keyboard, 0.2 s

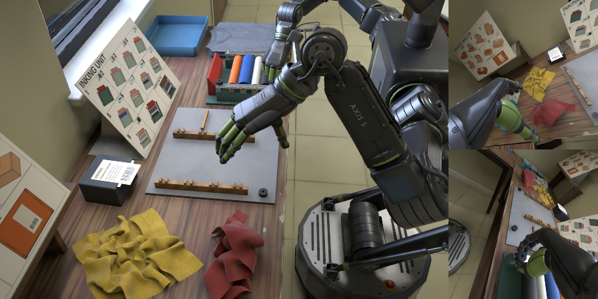R 147 739 1131, -1 100 1, -48 0 -88, 16, tips 15 31 124, 24 62 126, 6 63 125, -10 40 62, -21 40 56. L 32 500 553, -1 100 0, 99 1 10, 96, tips 15 12 123, 21 -106 124, 4 -106 125, -13 -107 122, -28 -104 102. Base. Camera 829, -3 67 74, 100 5 0

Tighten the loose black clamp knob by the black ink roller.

R> d1 f1 s1 k1 e17 x15 ring 0 0 -1 little 0 -1 -1
